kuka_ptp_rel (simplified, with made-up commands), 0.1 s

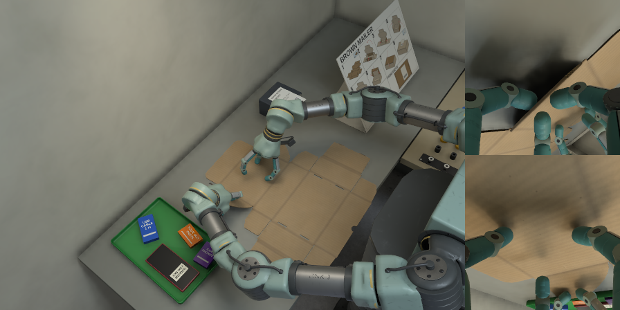R joints 72 13 -74 63 -129 83 81, 644 -5 31, 18 33 -93, -54 82 19, 72, tips 0 -44 147, 38 22 147, -38 22 147. L joints 70 29 -74 57 -100 75 -15, 655 140 23, 14 -56 -82, 96 -14 26, 17, tips 0 17 132, 13 -8 132, -15 -8 132. Torso joints 339. Base. Camera 80 690 1208, 44 -46 -77, -78 -62 -8

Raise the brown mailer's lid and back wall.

R: PTP_REL {A1 -1.24, A2 3.53, A3 0.74, A4 7.37, A5 -0.15, A6 -0.21, A7 1.99}
R: GRIP(72.3)
L: GRIP(14.6)
L: SET_thumb({thumb_x 0.0, thumb_y -0.9, thumb_z -0.2})
L: SET_index({index_x -2.1, index_y 0.7, index_z -0.6})
L: SET_middle({middle_x 2.5, middle_y 1.0, middle_z -1.4})
